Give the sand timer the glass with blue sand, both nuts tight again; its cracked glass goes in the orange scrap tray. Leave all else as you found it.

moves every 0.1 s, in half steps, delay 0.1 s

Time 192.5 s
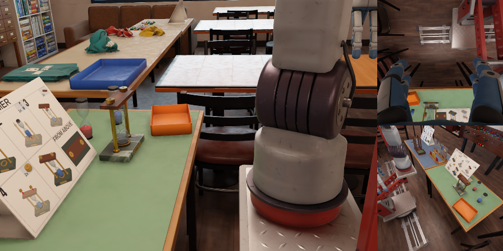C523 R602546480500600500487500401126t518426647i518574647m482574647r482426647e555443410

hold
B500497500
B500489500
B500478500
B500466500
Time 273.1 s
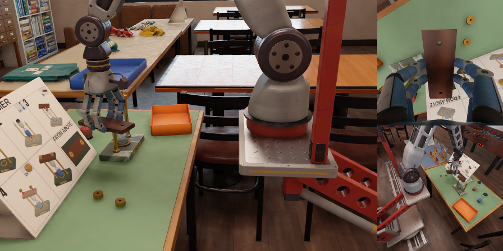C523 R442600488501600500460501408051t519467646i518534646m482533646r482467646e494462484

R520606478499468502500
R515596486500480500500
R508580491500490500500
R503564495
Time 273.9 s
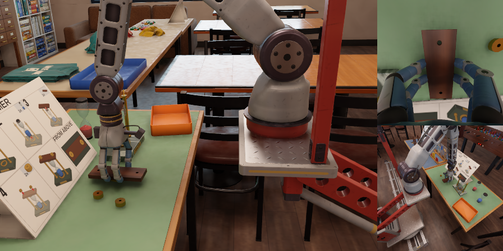C523 R446631483500600500481500402051t519467646i518534646m482533646r482467646e475479482

hold
R500504500
R500504500
hold
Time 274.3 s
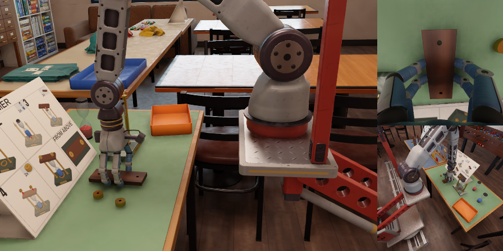C523 R446633483500600500481500402051t519467646i518533646m482533646r482467646e474480482

R500504500500498500500t500510498i500485497m500485497r500515497
R500502500t500503499i500495499m500495499r500505499
Rt500499500i500500501m500501500r500500501
Ri500501500r500499500
Rt500499500m500501500
R500500500i500501500r500500499
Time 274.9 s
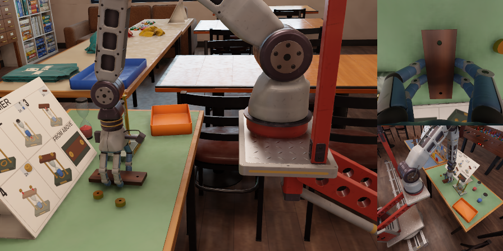C523 R446633483500600500482500402054t519465646i518535647m482535646r482465647e474480482

Rt500498500i500502500m500502500r500498500
hold
Rt500497500i500503500m500503500r500497500
hold
Rr500498500
R500496500t500498500m500502500r500498500
R500480500t500495500i500504500m500505500r500495500
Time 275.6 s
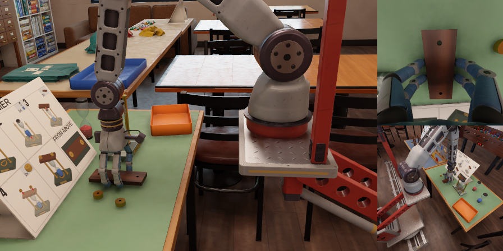C523 R446633483500600500482500402062t519461646i518539647m482539646r482461646e474480482

R499460502500502500500
R500436507500510500500
R500418514500520500500i500502500
R498402530500542500500
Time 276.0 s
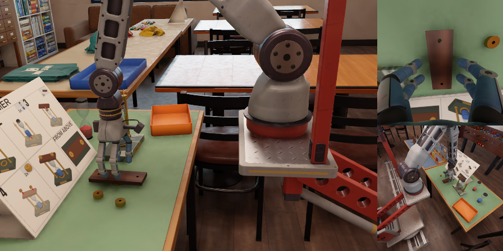C523 R446621484500600500475500403069t519457646i518542647m482543646r482457646e483471483

R496394545500560500500t499502500i500498500m500498500r500502500
R493394560500568500500t499505500i500495500m500495500r500505500
R490400571501570498500
R488408581499570497500t500502500i500498500m500498500r500502500
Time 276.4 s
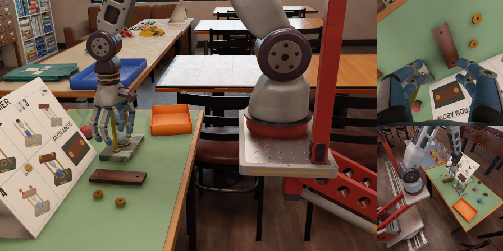C523 R445600496500600500435500424062t518461646i518539647m482539646r482461646e498459488

R488412589500570500500t500506500i500491499m500491499r500509499
R489422594500574500500t500500501i500499500m500499500r500501500
R490434600501578498500t500506500i500491499m500491499r500509499
R490454602501584498500t500499500i500503500m500502500r500498500
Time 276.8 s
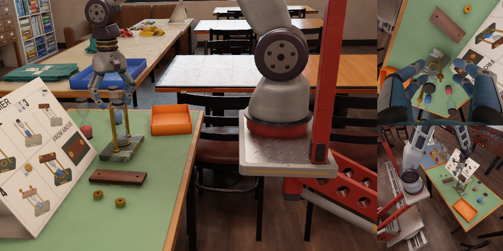C523 R442583515500600500405500468055t518464647i518534646m482535646r482465646e507455495

R496474597500584500500m500502501r500498501
R499506572500568500500m500504501r500496501
R501526544501544498500
R499526519503522499500
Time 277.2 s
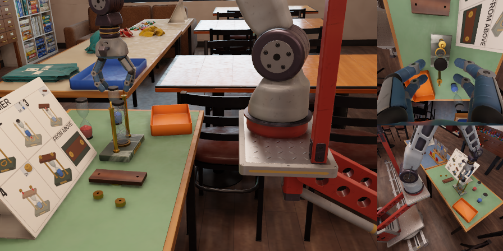C523 R442582530500600499401500516058t518463646i518537646m482536647r482464647e506457502

hold
hold
hold
R500524500
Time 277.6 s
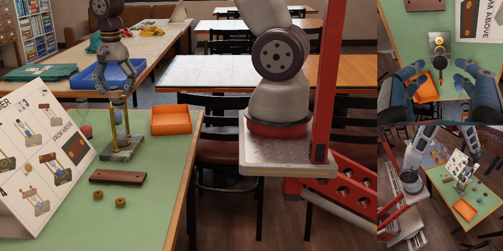C523 R442584531500600500402500519058t518463646i518537646m482536647r482464647e506457503

R500548500t500502500i500499500m500498500r500502500
R500560500t500505500i500495500m500495500r500505500
R503554499
R501548498t500505500i500495500m500495500r500505500
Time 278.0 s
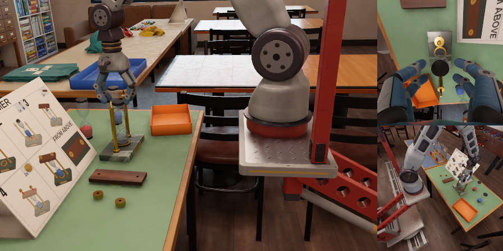C523 R442594531500600500402500519051t518467646i518534646m482533647r482467647e500461505

R500538500t500505500i500495500m500495500r500505500
R500526500t500505500i500495500m500495500r500505500
R500520500t500505500i500495500m500495500r500505500
R500510500t500505500i500495500m500495500r500505500
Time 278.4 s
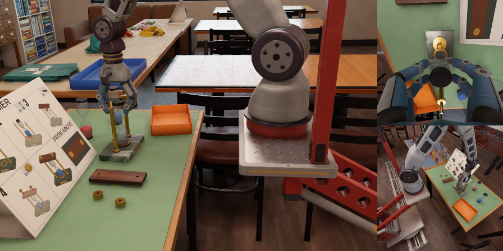C523 R442601531500600500402500519040t518473646i518529646m482528647r482472647e496464507

Rt500505500i500496500m500495500r500505500
Rt500505500i500496500m500495500r500505500
Rt500505500i500496500m500495500r500505500
Rt500505500i500496500m500495500r500505500
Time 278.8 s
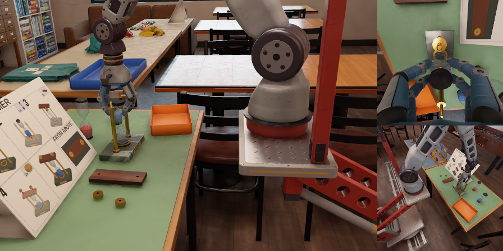C523 R442601531500600500402500519029t518479646i518524646m482522647r482478647e496464507

Rt501500500i500496500m500499500r500505500
Rt500499500i500496501r500502500
Rt500503499i500497499m500495498r500504498
R500492500t500508498i500492498m500489497r500509497
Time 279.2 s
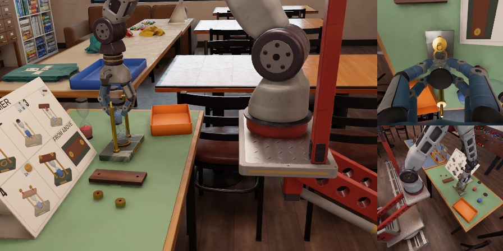C523 R442601531500600500402500519026t518479647i518521647m482522647r482480647e496464507

R500484500t500511497i500488495m500485495r500514495
R500472500i500487495m500485495r500514495
R500468500
R500476500
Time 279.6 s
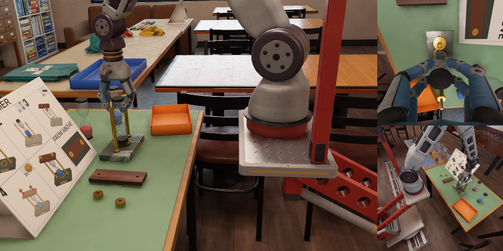C523 R442596531500600500402500519023t519482646i518520646m482520646r482482646e499462506

hold
hold
hold
R509470501
R523442506
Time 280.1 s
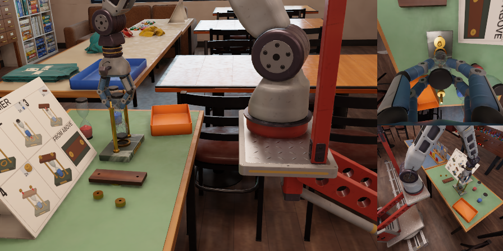C523 R442595531500600500402500519023t519482646i518520646m482520646r482482646e501461505

R552430523
R575446542498500499500
R588466566
R585490580
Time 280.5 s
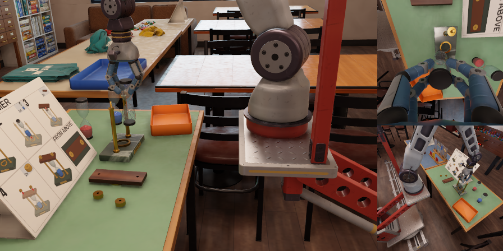C523 R454582537499600500402500519023t519482646i518520646m482520646r482482646e515453505

R578508595
R569520601
R558530606
R553536607
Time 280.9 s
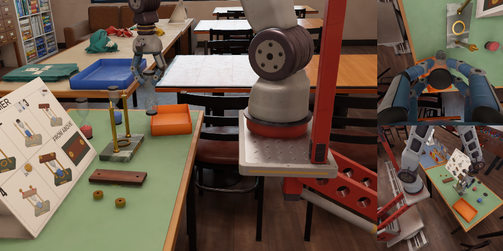C523 R469584557500600499402500519023t519482646i518520646m482520646r482482646e519454515

R545546604
R540552598
R530556576
R519554554
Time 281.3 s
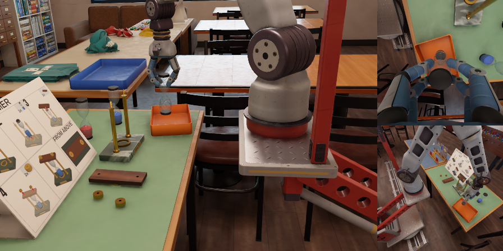C523 R479594577500600499402500519022t519482646i518520646m482520646r482482646e518462530

R508550527
R502544511
R502534501
R500524500
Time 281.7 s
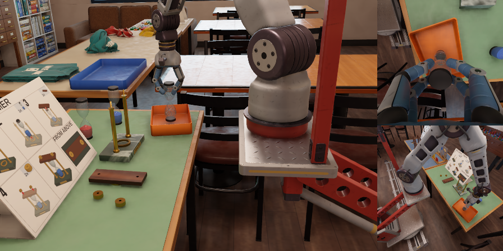C523 R480604583500600499402500519022t519482646i518520646m482520646r482482646e515467536

R500512500
Rt499509496i500489496
R500500500
hold
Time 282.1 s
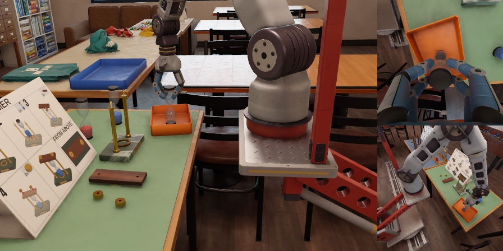C523 R480606583500600500402500519022t519482646i518520646m482520646r482482646e514468537

hold
R500502500
R500504500
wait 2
Rt500505499i500494499m500493498r500506498
R500502500t500500501i500499500m500499500r500500501
Rt500499500i500501500m500501500r500499500
R500502500
Rt500499499i500501500m500501500r500499499
Ri500501500m500501500
Rt500499500i500501500r500499500
Rt500496500i500504500m500504500r500496500
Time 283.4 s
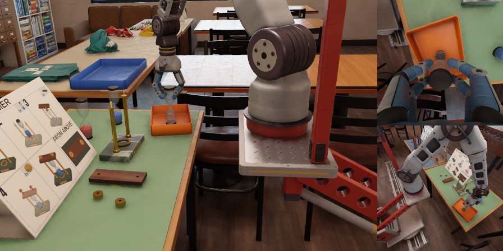C523 R480606583500600500402500519027t519479646i518523646m482522647r482479646e514468537

hold
hold
R500496500t500498500r500497500
R500480500t500495500i500504500m500504500r500495500
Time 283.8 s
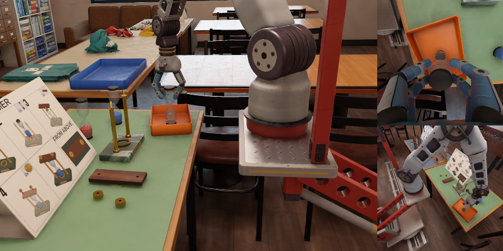C523 R480606583500600500402500519035t519475646i518526646m482526647r482476646e514468537

R500458500t500492500i500508500m500507500r500492500
R500436500t500491500i500509500m500509500r500491500
R493422500i500506500
R466422503t500497501
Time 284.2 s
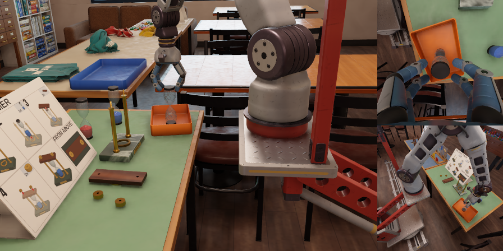C523 R480594583500600500402500519052t519466646i518534646m482534647r482467646e518462531

R437432507i500500501m500499500r500500501
R404454512t500504500i500494500m500493499r500506500
R385472516t500501500i500499500m500499500r500501500
R371492518t500501500i500499500
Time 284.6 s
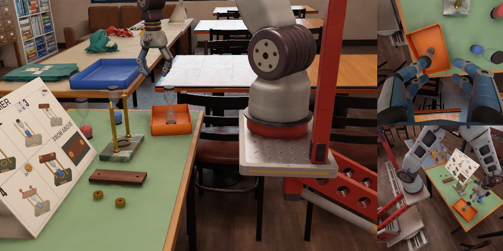C523 R462584585500600500402500519048t519467647i518532647m482531646r482469646e512464529

R373502519
R373514522m500501500
R379522521
R401528517
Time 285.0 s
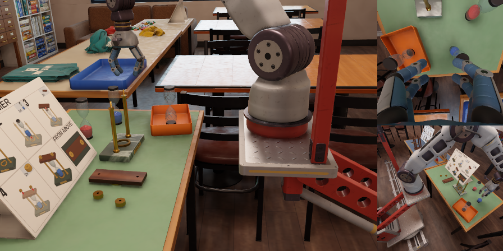C523 R436586589501600500402501519050t519467647i518533647m482533646r482467646e497477534

R429530512
R462518506
hold
hold
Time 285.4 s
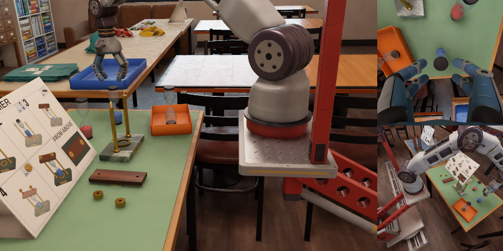C523 R427590591500600500402501519050t519467647i518533647m482533646r482467646e491485536

hold
R501524503
R499548504
R499562504
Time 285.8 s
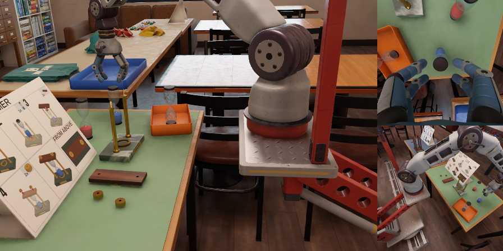C523 R427594591500600500402500519050t519467647i518533647m482533646r482467646e490487537

R499556502t500502500i500498500m500498500r500501500
R500548500t500505500i500495500m500495500r500505500
R500538500t500505500i500495500
R500526500t500505500i500495500m500495500r500505500
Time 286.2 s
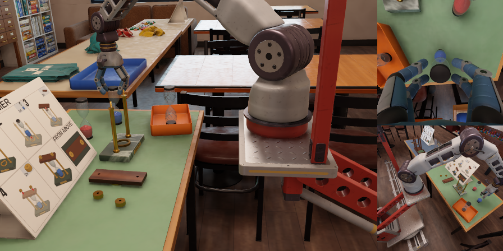C523 R427604591500600500402500519042t519471647i518529647m482529647r482470646e487492539

R500520500t500505500i500495500m500495500r500505500
Rt500505500i500495500m500495500r500505500
R500504500t500505500i500495500m500495500r500505500
Rt500505500i500495500m500495500r500505500
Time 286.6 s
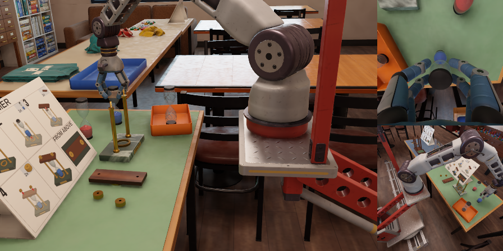C523 R427607591500600500402500519031t519477647i518524647m482524646r482476646e487493540

Rt500505500i500495500m500495500r500504500
Rt500505500i500495500m500495500r500504500
Rt500501500i500499500m500501500r500505500
Rt500504498i500495498m500495498r500504498
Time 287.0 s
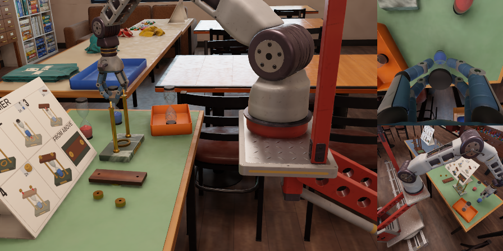C523 R426607591500600500402500519025t519480647i518521647m482521647r482479647e487493540

Rt500507497i500490496m500490496r500509497
R500492500t500510496i500485494m500485495r500512495
R500482500i500486495r500512496
R500470500
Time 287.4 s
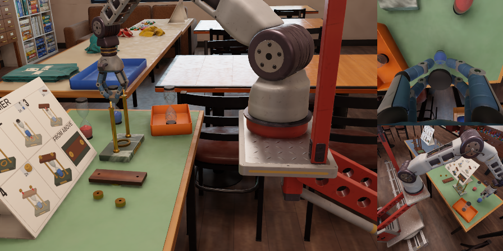C523 R426605591500600500402500519021t519482646i518519646m482519646r482480646e487492539

R500468500m500488496
R500476500i500488496
hold
hold
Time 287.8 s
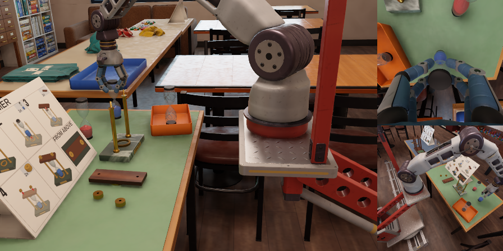C523 R426601591500600500402500519021t519482646i518519646m482519646r482480646e488490538

hold
R501484474
R501470445
R502454416
R502452405
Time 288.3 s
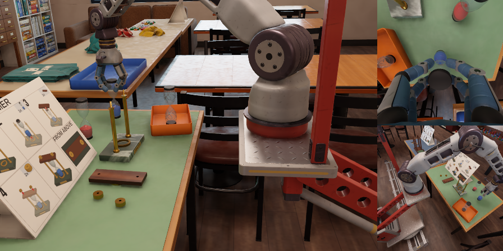C523 R427597584500600500402500519021t519482646i518519646m482519646r482480646e490483532

R506448395
R508452394
R513456393
R519460392
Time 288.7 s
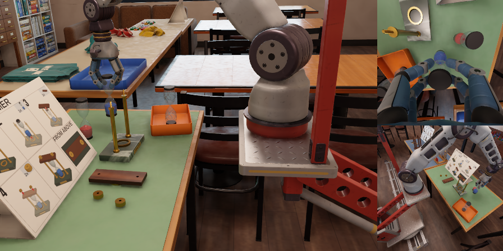C523 R428587563500600500402500519021t519482646i518519646m482519646r482480646e495470518

R526466392
R535478393
R546502405
R550526423
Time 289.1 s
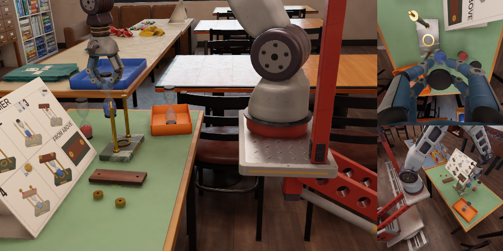C523 R434582540500600500402500519021t519482646i518519646m482519646r482480646e502460506

R541546451
R527556475
R514554490
R507542497
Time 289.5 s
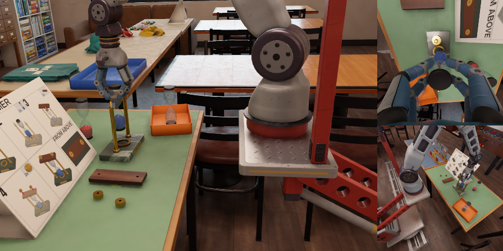C523 R442591531500600500402500519021t519482646i518519646m482519646r482480646e501461505

R503522499
hold
hold
hold
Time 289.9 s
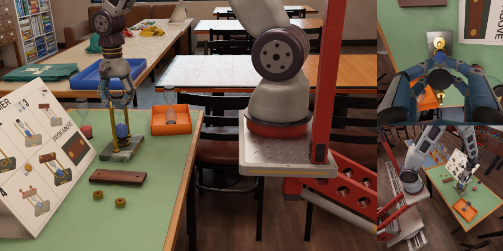C523 R442595531500600500402500519021t519482646i518519646m482519646r482480646e499462506

R500512500
R500524500
R500528500
R500520500
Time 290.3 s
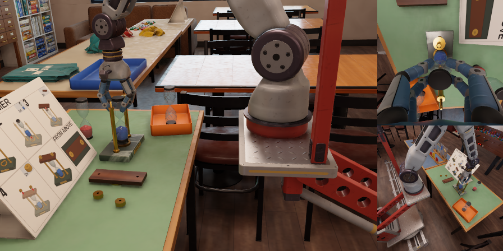C523 R442599531500600500402500519021t519482646i518519646m482519646r482480646e497464507

R500516500
R500512500
hold
hold
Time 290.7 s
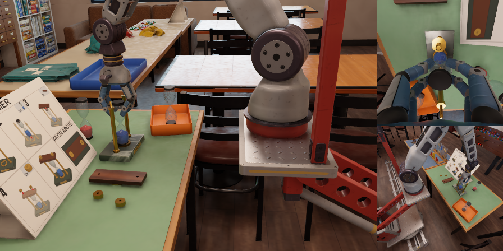C523 R442601531500600500402500519023t519481646i518520646m482520646r482480646e496465507

Rt499506498i501491497m501491497r501509497
R500502500t500502499i500497499m500497499r500503499
Rt500499500i500501500m500501500r500499500
hold
Rt500499500i500501500m500501500r500499500
Rt500499500r500499500
Rt500499500i500501500m500501500r500499500
Rt500496500i500504500m500504500r500496500
Rt500496500i500504500m500504500r500496500
Rt500497500r500497500
